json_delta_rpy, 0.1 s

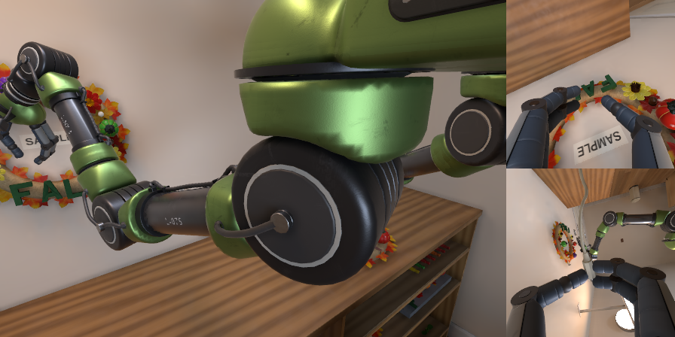R 561 -218 603, 4 97 -25, -99 7 12, 4, tips 0 -12 128, 12 10 130, -12 9 130. L 735 507 482, 36 11 -93, 41 87 26, 30, tips 0 24 146, 12 -23 147, -12 -23 147. Base. Camera -67 386 630, 80 -51 -31, -54 -84 -3

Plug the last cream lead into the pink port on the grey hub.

{"right": {"grip": 0.00}}
